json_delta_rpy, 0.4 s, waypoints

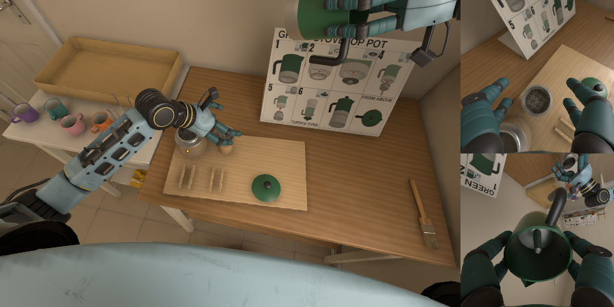R 512 -123 469, 45 78 -43, -84 53 8, 73, tips 20 -44 131, 19 46 131, -19 46 131, -19 -44 131. L 482 78 151, 42 -56 -72, -80 -60 0, 87, tips 19 52 131, 19 -51 131, -19 -51 131, -19 52 132. Base. Head 8 62. Camera 118 8 673, 46 7 -88, 14 -99 0

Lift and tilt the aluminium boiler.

{"right": {"position": {"x": -0.2, "y": -0.2, "z": 0.7}, "rotation": {"roll": 0.2, "pitch": -0.1, "yaw": 0.0}, "grip": 0.52, "thumb": {"thumb_x": -1.0, "thumb_y": 31.8, "thumb_z": -5.8}, "index": {"index_x": 0.0, "index_y": -49.9, "index_z": -14.0}, "middle": {"middle_x": 0.0, "middle_y": -49.8, "middle_z": -14.0}, "ring": {"ring_x": 0.0, "ring_y": 49.0, "ring_z": -15.0}}, "left": {"position": {"x": 6.2, "y": -7.2, "z": -31.0}, "grip": 0.75, "thumb": {"thumb_x": 0.0, "thumb_y": -1.5, "thumb_z": -0.5}, "index": {"index_x": 0.0, "index_y": 0.6, "index_z": -0.5}, "middle": {"middle_x": 0.0, "middle_y": -0.1, "middle_z": -0.5}, "ring": {"ring_x": 0.0, "ring_y": -1.5, "ring_z": -0.5}}}
